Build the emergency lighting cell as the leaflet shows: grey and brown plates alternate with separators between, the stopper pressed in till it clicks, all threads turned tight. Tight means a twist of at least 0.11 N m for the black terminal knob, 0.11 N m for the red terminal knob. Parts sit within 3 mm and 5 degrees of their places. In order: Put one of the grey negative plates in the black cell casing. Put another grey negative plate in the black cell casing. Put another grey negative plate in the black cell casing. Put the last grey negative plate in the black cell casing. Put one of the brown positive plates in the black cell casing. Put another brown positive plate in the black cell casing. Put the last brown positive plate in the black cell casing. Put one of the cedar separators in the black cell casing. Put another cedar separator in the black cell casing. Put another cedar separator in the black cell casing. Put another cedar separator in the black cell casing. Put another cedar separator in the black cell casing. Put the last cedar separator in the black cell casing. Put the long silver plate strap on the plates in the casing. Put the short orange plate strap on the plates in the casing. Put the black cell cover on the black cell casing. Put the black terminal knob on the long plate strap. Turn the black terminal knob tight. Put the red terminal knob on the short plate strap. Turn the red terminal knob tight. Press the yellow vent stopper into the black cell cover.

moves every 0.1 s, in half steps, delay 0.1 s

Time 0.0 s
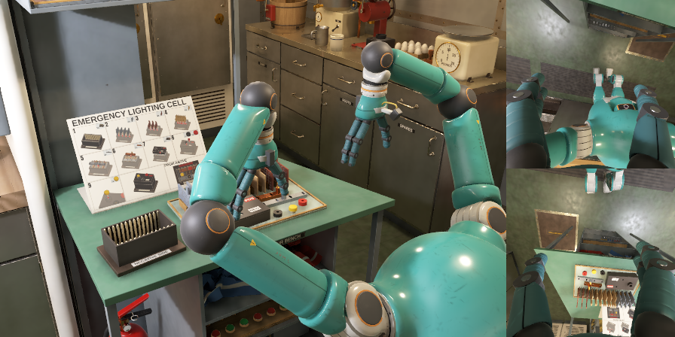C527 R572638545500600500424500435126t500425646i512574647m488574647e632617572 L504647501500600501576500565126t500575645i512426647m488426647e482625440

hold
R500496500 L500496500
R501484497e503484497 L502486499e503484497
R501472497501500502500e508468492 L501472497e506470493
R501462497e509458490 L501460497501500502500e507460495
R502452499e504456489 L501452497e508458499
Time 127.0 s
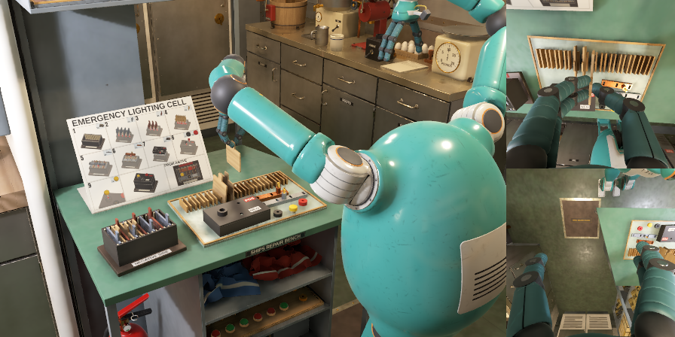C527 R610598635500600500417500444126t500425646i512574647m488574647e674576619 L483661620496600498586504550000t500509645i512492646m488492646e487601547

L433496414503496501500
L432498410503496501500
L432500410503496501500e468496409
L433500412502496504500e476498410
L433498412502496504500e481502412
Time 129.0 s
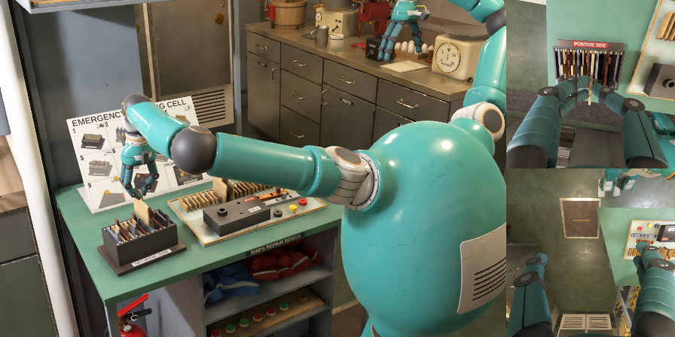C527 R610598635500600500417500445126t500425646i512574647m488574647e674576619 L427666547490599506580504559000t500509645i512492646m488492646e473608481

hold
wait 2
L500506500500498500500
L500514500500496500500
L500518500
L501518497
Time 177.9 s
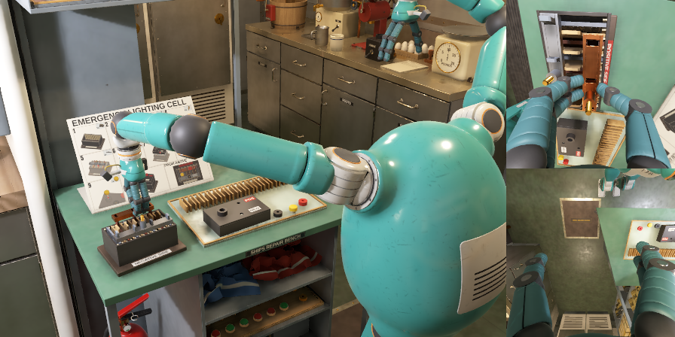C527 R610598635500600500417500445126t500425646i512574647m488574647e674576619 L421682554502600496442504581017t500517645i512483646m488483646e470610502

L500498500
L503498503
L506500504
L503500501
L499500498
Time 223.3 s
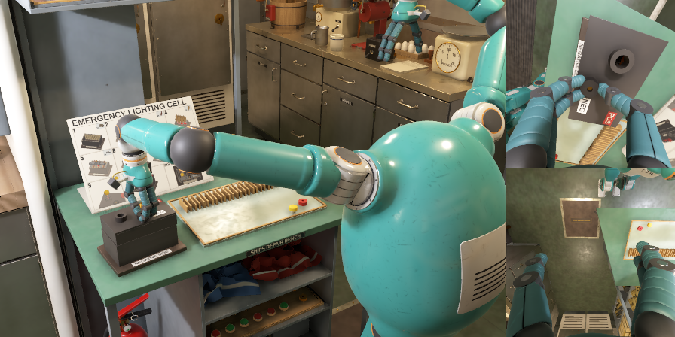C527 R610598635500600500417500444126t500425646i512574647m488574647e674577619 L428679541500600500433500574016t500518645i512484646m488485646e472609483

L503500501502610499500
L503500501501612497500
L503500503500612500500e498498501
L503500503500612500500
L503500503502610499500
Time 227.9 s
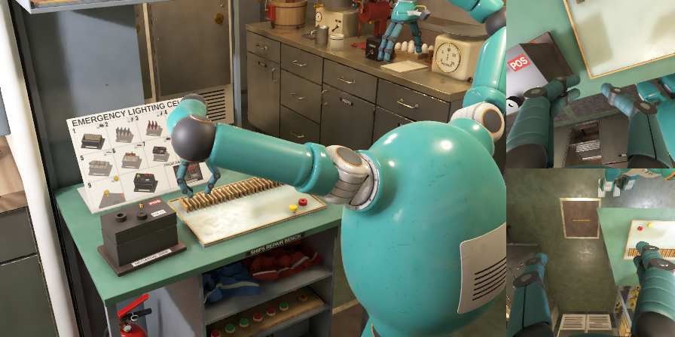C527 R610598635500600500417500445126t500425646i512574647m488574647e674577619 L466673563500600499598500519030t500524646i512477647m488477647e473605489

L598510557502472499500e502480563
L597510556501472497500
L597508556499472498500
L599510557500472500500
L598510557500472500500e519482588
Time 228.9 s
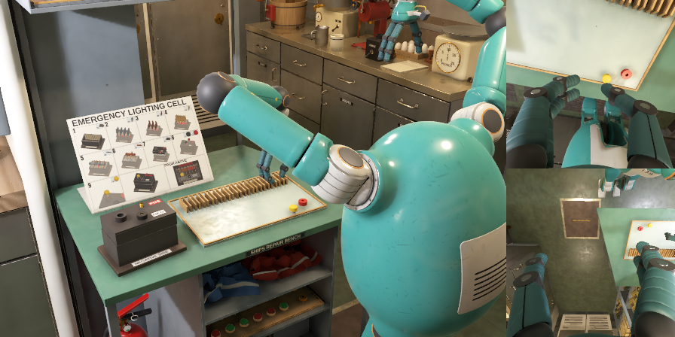C527 R610598635500600500417500445126t500425646i512574647m488574647e674577619 L519678594499600500576501565031t500524646i512477647m488476647e481596532

L584524546499474498500e548502579
L567536538500476500500
L544558526502486499500
L527576516502496499500
L514576507
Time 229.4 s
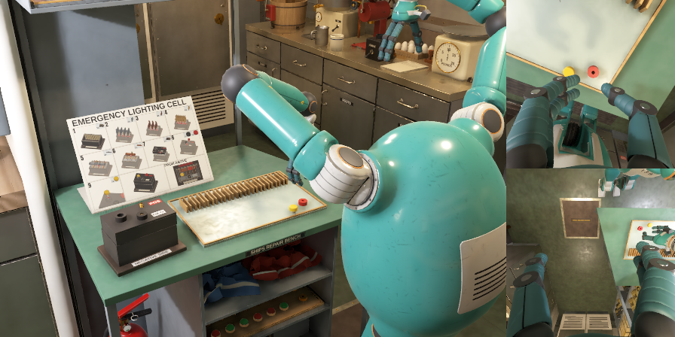C527 R610598635500600500417500445126t500425646i512574647m488574647e674577619 L537688604500600500562500579031t500524646i512477647m488476647e494597552

L504564500
L499542498
L499520498
L500506500
hold
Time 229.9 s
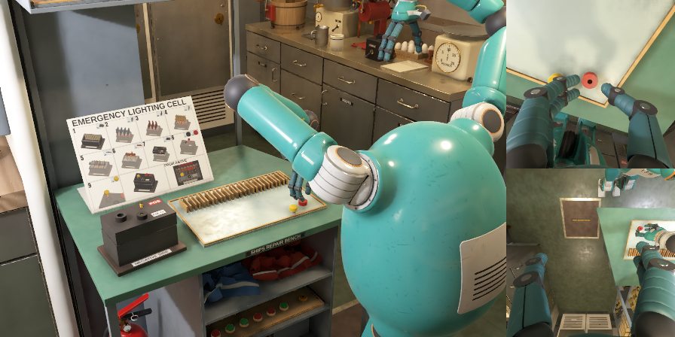C527 R610598635500600500417500444126t500425646i512574647m488574647e674577619 L538700605500600500562500578031t500524646i512477647m488476647e495605558

L500502500
hold
hold
hold
L500510500
L501522502
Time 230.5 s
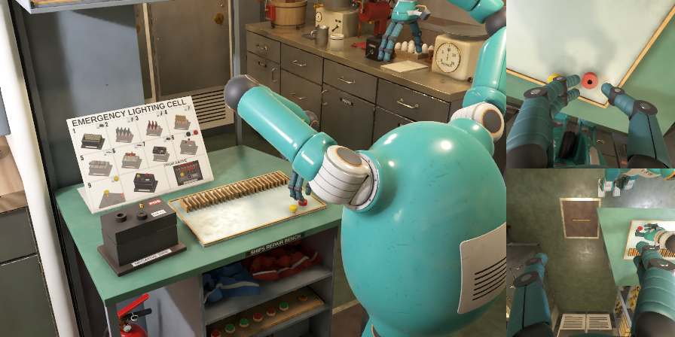C527 R610598635500600500417500445126t500425646i512574647m488574647e674577619 L538701605500600500562500578031t500524646i512477647m488476647e495605558

L501526502
L501522502t500496500i500505500m500504500e506508508
L500514500t500495500m500505500e507502506
L500506500t500495500i500506500m500505500
Lt500495500i500506500m500505500
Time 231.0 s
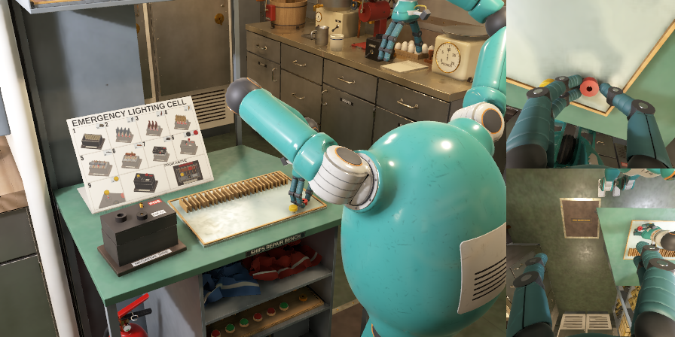C527 R610598635500600500417500444126t500425646i512574647m488574647e674577619 L538706605500600500562500578024t500521646i512480647m488480647e496608560

L500502500t500495500i500506500m500505500
Lt500500499i500501500m500505500
Lt500496498i500503498m500502499
Lt500491497i500507498m500505498
Lt500486495i500510496m500508496
L500494500t500486495i500511497m500509497
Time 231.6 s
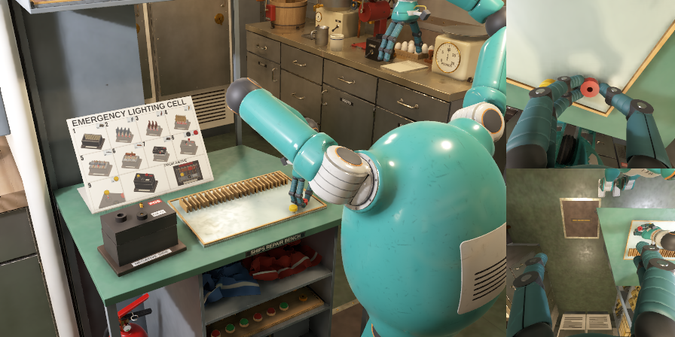C527 R610598635500600500417500445126t500425646i512574647m488574647e674577619 L538706605500600500562500578019t500519645i512483647m488483647e496608560

L500486500i500511496
L500478500
L500478500
L500486500
hold
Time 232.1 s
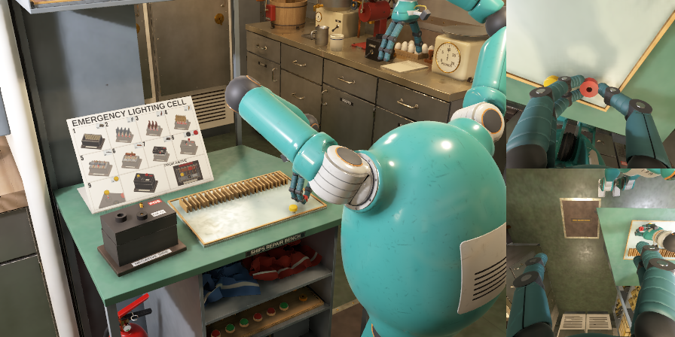C527 R610598635500600500417500444126t500425646i512574647m488574647e674577619 L538703605500600500562500578017t500517645i512483647m488483646e495606559

hold
L500482500
L500462500
L501432502
L498408501
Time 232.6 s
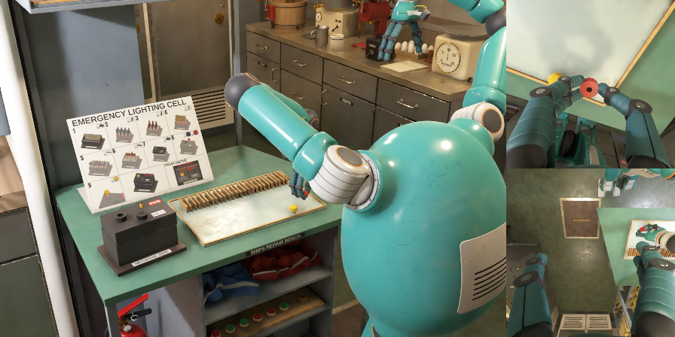C527 R610598635500600500417500445126t500425646i512574647m488574647e674577619 L538698605500600500562500579017t500517645i512483647m488483646e495603557

L489398496
L476406491500494500500e491454454
L453430482498460501500e485458446
L431456472498422501500e478468440
L414482464500404500500e467480431
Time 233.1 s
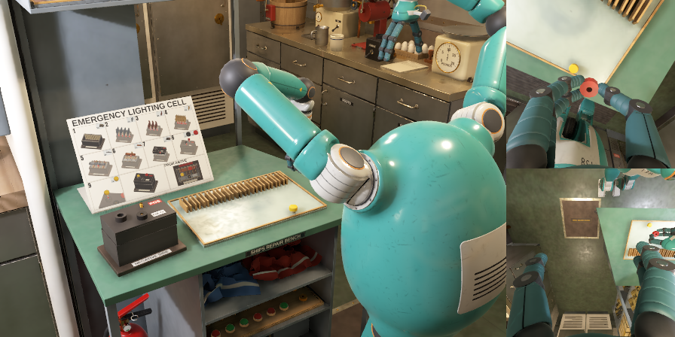C527 R610598635500600500417500444126t500425646i512574647m488574647e674577619 L533674603500600500552500586017t500517645i512483647m488483646e493591546

L401494459500402500500e465486426
L395498457498402501500e467492425
L395498457498402501500e474496431
L396498458499402503500
L397500456499402503500
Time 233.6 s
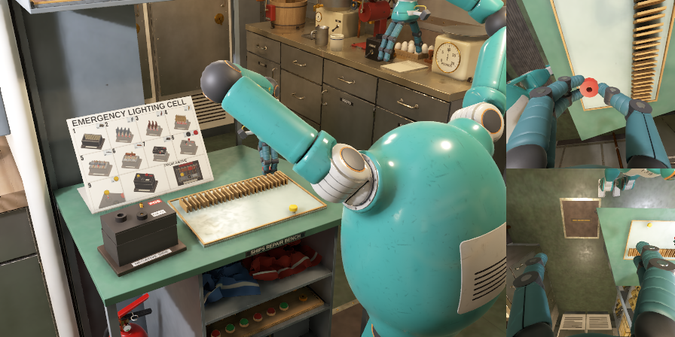C527 R610598635500600500417500444126t500425646i512574647m488574647e674577619 L507672592501600500464500593017t500517645i512483647m488483646e484588526

L397500456499400503500
L396498458501400502500e477518438
L396498458500402500500e477526442
L397500454498402501500e477532449
L397498456499402503500m500510496e483528451
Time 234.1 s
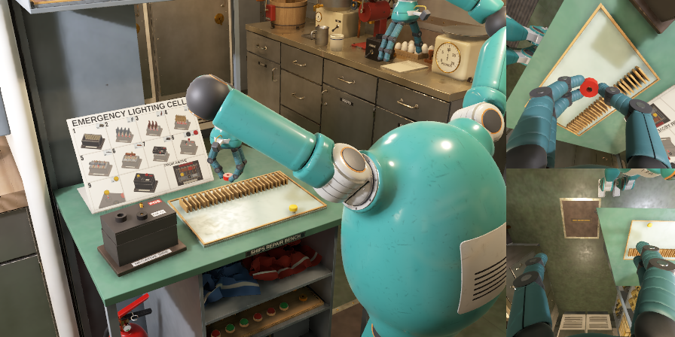C527 R610599635500600500417500445126t500425646i512574647m488574647e674577619 L479672580501600500404501526017t500517645i512483647m488483646e478592509

L397500456499402503500e485530461
L396498458498402501500
L396498458500402500500
L397502456499402503500e492522482
L398498458499402503500
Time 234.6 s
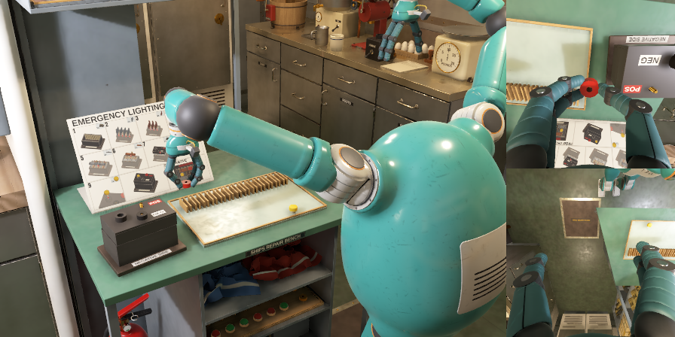C527 R610598634500600500417500444126t500425646i512574647m488574647e674577619 L450671568501600500421501439017t500518645i512483646m488484646e474599499

L399498459499404503500
L404498461501408502500
L427500469501428502500
L452502480498452501500
L476506491498476501500
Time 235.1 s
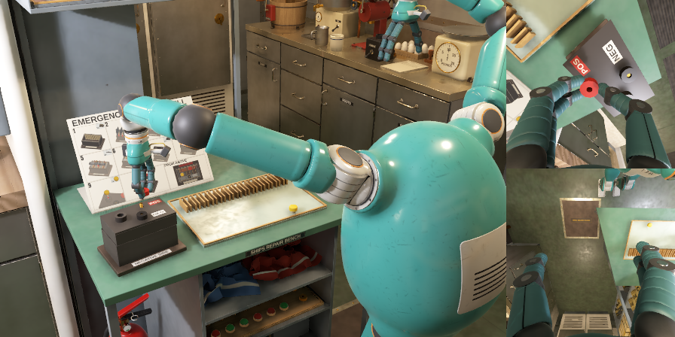C527 R610598635500600500417500444126t500425646i512574647m488574647e674577619 L425671557500600501494501400017t500518645i512483646m488484646e472603500

L492506497
L500504500
L500502500
hold
hold
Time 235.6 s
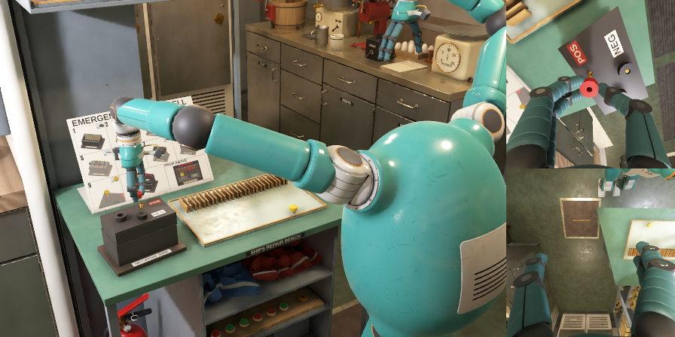C527 R610598635500600500417500444126t500425646i512574647m488574647e674577619 L422672556500600500504500400017t500518645i512483646m488484646e471604501

hold
L509508500
L514516498502500499500
L510516498
L505514498502500499500
L502514499
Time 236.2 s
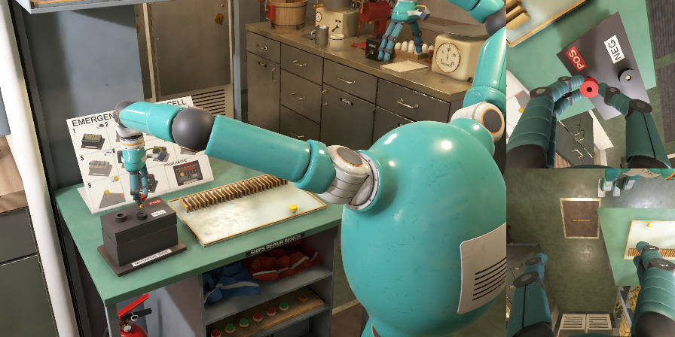C527 R610598635500600500417500444126t500425646i512574647m488574647e674577619 L424675555500600501504501400017t500518645i512483646m488484646e471605500

L500512500
hold
L500502500
hold
L500500500
hold
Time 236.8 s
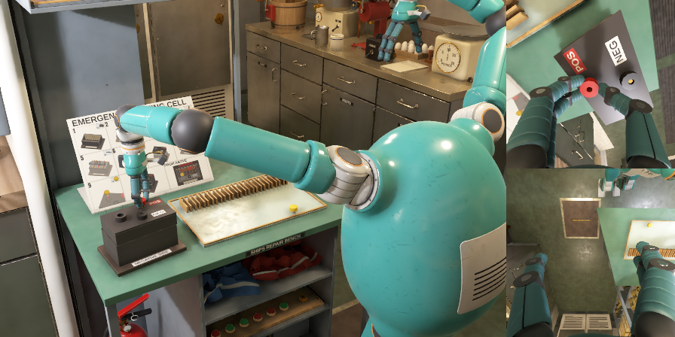C527 R610598635500600500417500444126t500425646i512574647m488574647e674577619 L424677555501600501504501400017t500518645i512483646m488484646e471605499

L500504500
L500508500500506500500
L500508500500534500500
L498502501500566500500
L498502501500590500500e498502505
L499502503500606500500
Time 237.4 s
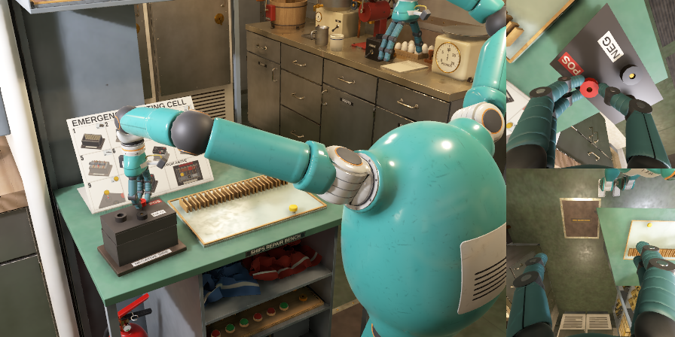C527 R610598634500600500417500444126t500425646i512574647m488574647e674577619 L424678555501600501479501402017t500518645i512483646m488484646e471606499

L499502503500614500500
L499502503499616498500
L500502504499616498500
L500502504500614500500
L500502504502614499500e499502503
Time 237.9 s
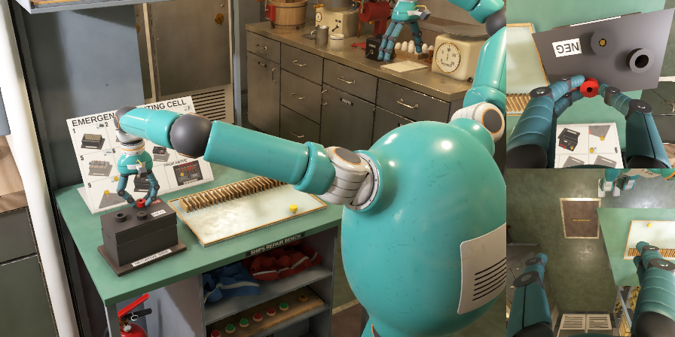C527 R610598634500600500417500444126t500425646i512574647m488574647e674577619 L424678556501600500405501468017t500518645i512484646m488484646e470608500

L502502504499616498500
L502502504500616500500
L503502503500616500500
L503502503502614499500
L503502503501614497500
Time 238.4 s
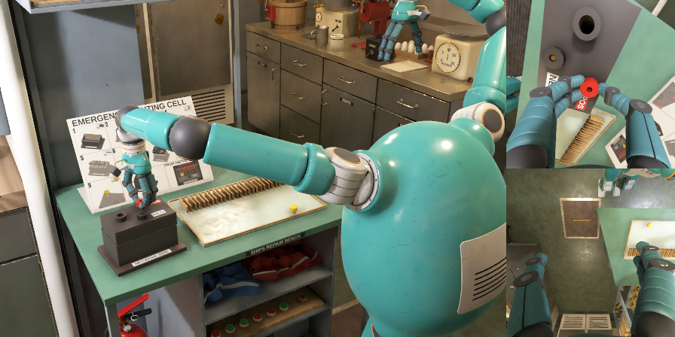C527 R610598635500600500417500444126t500425646i512574647m488574647e674577619 L424678556500600499427501568017t500518645i512483646m488484646e470610500

L505502502499616498500e499502498
L505502502500616500500
L505502502500616500500
L504502500501616497500
L504504500501616497500e501500493
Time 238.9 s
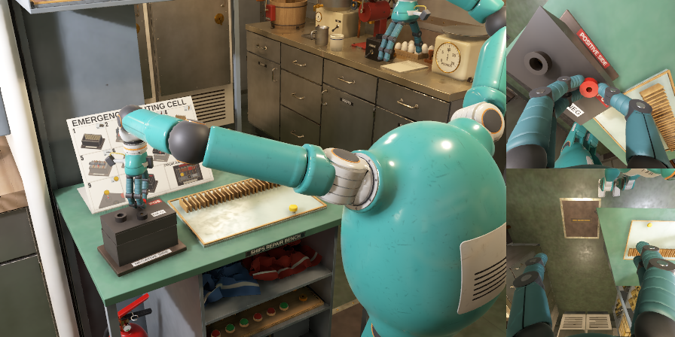C527 R610598635500600500417500444126t500425646i512574647m488574647e674577619 L424678556499600499525501597017t500517645i512483646m488483646e469611498

L504504500500614500500
L504502498500614500500
L504502498499616498500
L504504498499616498500
L501504497501612497500
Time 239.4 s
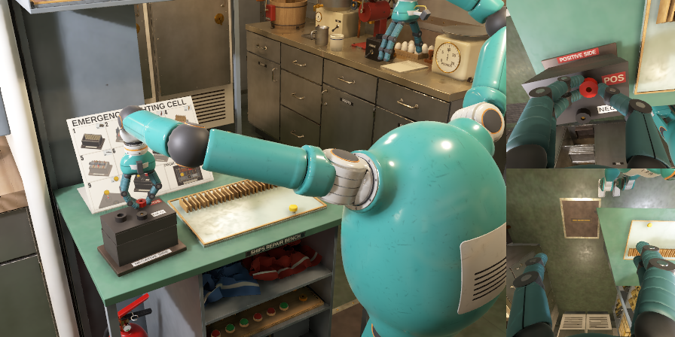C527 R610598635500600500417500445126t500425646i512574647m488574647e674577619 L425678556498600500597502524017t500517645i512483646m488483646e469612496

L501502497501600497500e499502498
L502502499500582500500
L502504499500548500500
L502504499499518498500
hold
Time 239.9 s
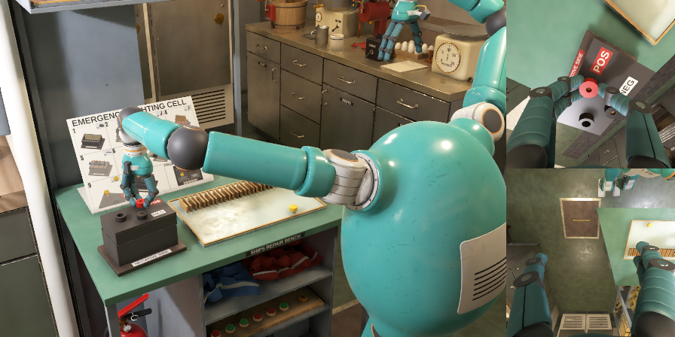C527 R610598635500600500417500444126t500425646i512574647m488574647e674577619 L425678556499600501585502447017t500517645i512483646m488483646e469613495

hold
L503502501500496500500t500491497i500508498m500508498
Lt500497499i500503499m500503499
Lt500501500i500499500m500499500
L500502500499492498500t500502500i500498500m500498500
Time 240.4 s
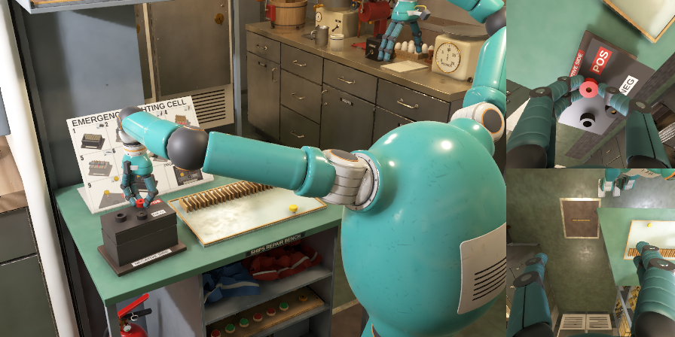C527 R610598635500600500417500444126t500425646i512574647m488574647e674577619 L425678556499600501585501447018t500517645i512483647m488482646e469613496

L500502500499464498500t500503500i500497500m500497500
L499500503497432499500t500504500i500496500m500496500
L498498501498406501500t500505500i500495500m500495500e501492508
L498498501500390500500m500497500
L500500500500384500500t500503500i500498500
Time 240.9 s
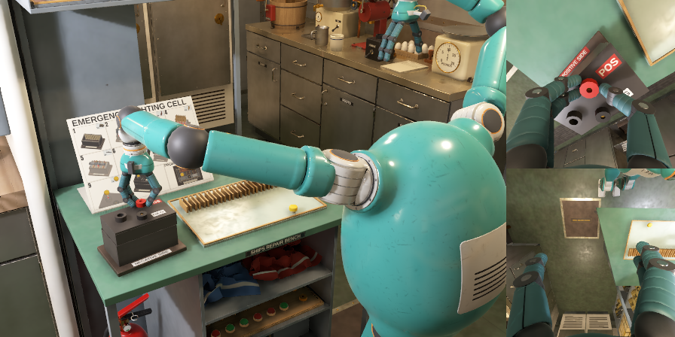C527 R610598635500600500417500445126t500425646i512574647m488574647e674577619 L424678556500600500599500489027t500522645i512478647m488478646e469613497

L500502500500382500500
L499500503501382502500e502490504
L498500501499384503500
L500500500498384501500
L500500500500382500500
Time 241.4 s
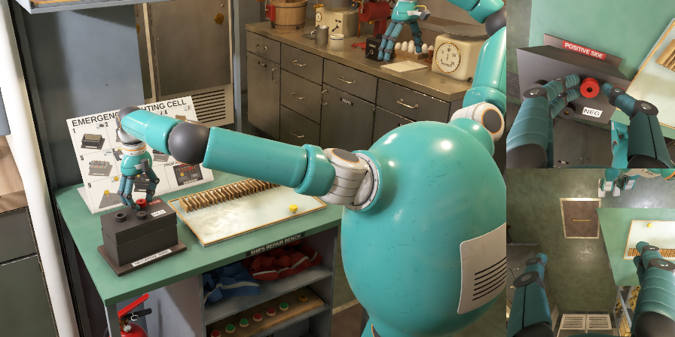C527 R610598635500600500417500445126t500425646i512574647m488574647e674577619 L424678556500600500556500583032t500525645i512476647m488476646e469611498

L500500500500382500500
L498500501500384500500
L498500501500384500500e502490505
L500500500498382501500
L499500498499382503500
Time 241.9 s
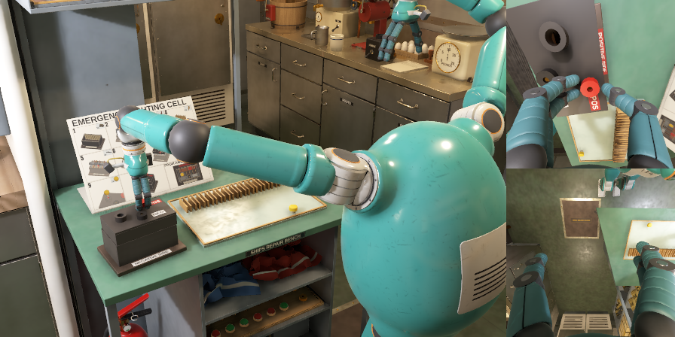C527 R610598635500600500417500444126t500425646i512574647m488574647e674577619 L424678556501600500452500588032t500525645i512476647m488476646e470610498

L499500498501384502500
L499500498500384500500
L500500500500382500500e502492505
L500500500500382500500
L500500500500384500500
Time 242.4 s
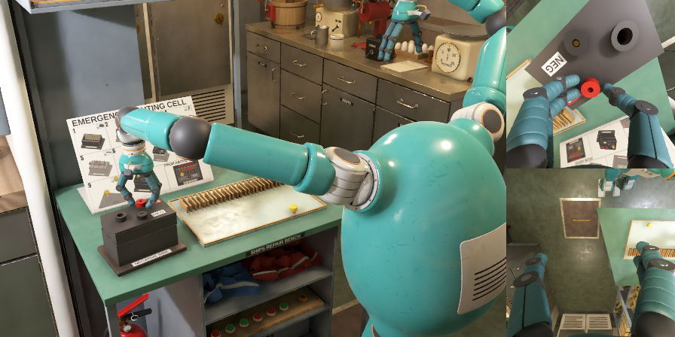C527 R610598634500600500417500445126t500425646i512574647m488574647e674577619 L424678556500600500400500498032t500525645i512476647m488476646e470608499

L501502497498384501500
L500500500498382501500e504490505
L500500500500382500500
L500498500501386502500t500496500i500504500m500504500
L502500499501398502500i500505500
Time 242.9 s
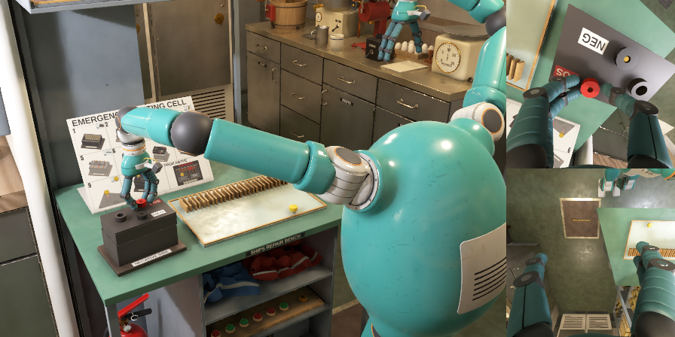C527 R610598635500600500417500445126t500425646i512574647m488574647e674577619 L424678556500600500456500410032t500525645i512476647m488476646e471606500

L500500500500416500500t500496500i500505500m500504500e504490505
L500500500500450500500t500496500i500505500m500504500
Lt500496500i500505500m500504500
L500500500500498500500t500501500i500505500m500504500
Lt500501500i500502500m500505500
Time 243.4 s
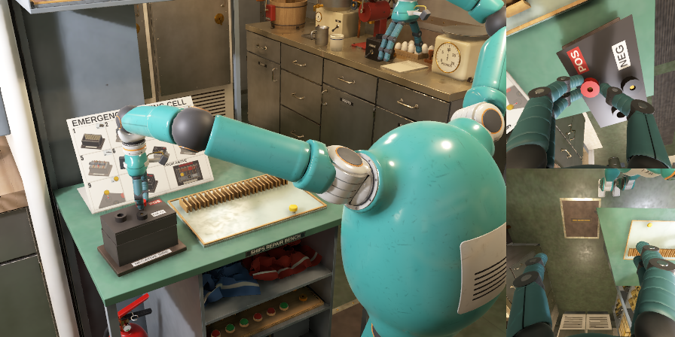C527 R610598635500600500417500444126t500425646i512574647m488574647e674577619 L424678556500600500516500401021t500520646i512482647m488481646e471605500

L500502500500506500500t500495498i500503498m500502499
L500502500500534500500t500488496i500506497m500505498
L500502500499568498500t500487495i500507497m500506497
L500500500499594498500t500488496i500507498
L499500503500610500500i500508498m500507498
